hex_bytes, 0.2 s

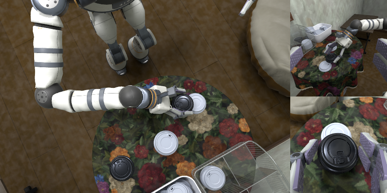R 128 901 156, 78 63 3, 14 -12 -98, 75. L 200 650 389, -48 22 -85, -86 4 50, 120. Camera 1663, -1 98 19, 100 1 0

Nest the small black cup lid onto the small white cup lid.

8957F88C8800800800623800800800800800800000
